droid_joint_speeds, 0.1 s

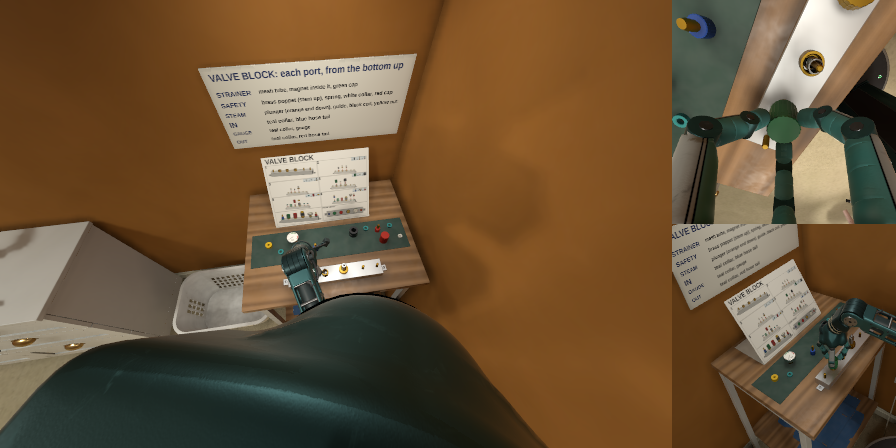R joints -45 -3 114 -13 -73 -161, 336 221 82, -1 -1 -100, -90 -43 1, 31, tips 0 -25 151, 21 12 152, -20 11 152. Torso joints 812. Base. Head 20 57. Camera 95 23 844, 51 18 -84, 34 -94 0

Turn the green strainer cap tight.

[-0.38, 0.27, -0.33, -1.21, -0.97, 2.11, 0.91, 0.000, 0.030, -0.011, -0.040, -0.016, -0.028, 0.037, -0.014, -0.026, 0.000, 0.000, 0.000, 0.00, 0.00, 0.00]
